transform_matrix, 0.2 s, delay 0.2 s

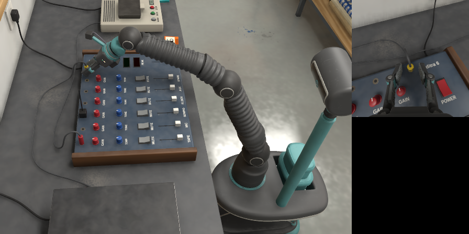R 750 -155 115, 67 -21 -71, -29 -96 1, 41. Camera 601 923 1008, -12 -67 -73, -99 11 7
matrix: 0.681 -0.290 0.673 0.750 -0.202 -0.957 -0.208 -0.155 0.704 0.005 -0.710 0.115; gripper: 0.041

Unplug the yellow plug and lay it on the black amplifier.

matrix: 0.677 -0.290 0.677 0.750 -0.207 -0.957 -0.203 -0.155 0.707 -0.002 -0.707 0.116; gripper: 0.001
